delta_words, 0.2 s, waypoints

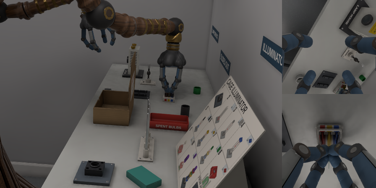R 159 515 1613, -1 99 -11, 64 -8 -77, 2, tips 0 -12 179, 12 -1 179, 1 10 179, -11 -1 179. L -182 376 1865, 36 92 17, 19 -25 95, 89, tips 0 55 179, 55 0 179, 0 -55 179, -55 0 179. Base. Camera 565, 2 32 95, 100 -5 0

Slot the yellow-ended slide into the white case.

R right 1 down 1 tipaway 2 close 2t500508495i488501493m498486491r513500493 L right 0 tipaway 0 open 1i500500500m500500500r500500500 B500500500
